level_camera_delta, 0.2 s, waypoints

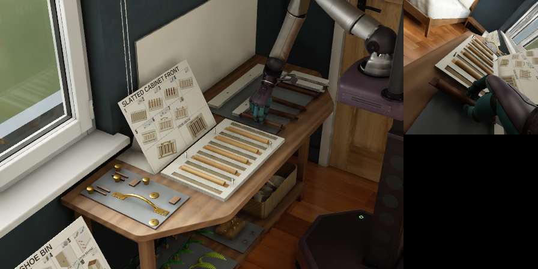R 236 1342 2146, -2 100 -3, -57 -4 -82, 16, tips 15 31 124, 24 62 126, 6 62 125, -10 40 61, -21 40 55. Base. Camera 1382, -1 55 83, 100 1 0

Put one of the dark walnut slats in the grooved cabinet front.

R479471467500499501485t501508498i499494498m500496499r500500497l501500499 B500500500
